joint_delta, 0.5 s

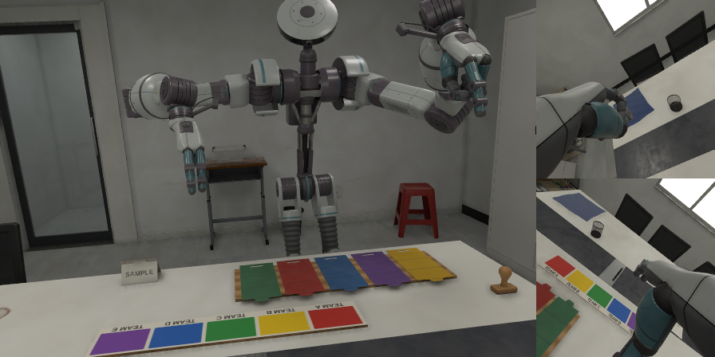R joints 70 82 -60 112 75 -66 27, 592 -475 366, -15 1 -99, 99 6 -15, 119, tips 21 -45 130, 30 159 130, 6 160 131. L joints 81 21 -41 83 37 -97 35, 852 105 524, 0 0 -100, -100 0 0, 0, tips 44 -96 117, 40 -136 150, 7 -50 81. Torso joints 557. Base. Camera 1549 -427 564, -97 15 -21, 16 99 -6

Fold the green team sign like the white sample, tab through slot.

R586469410512470489506500t500500500i500501500m500500500 L502500501502500498501500t500500500i500500500m500500500 T499 B500500500
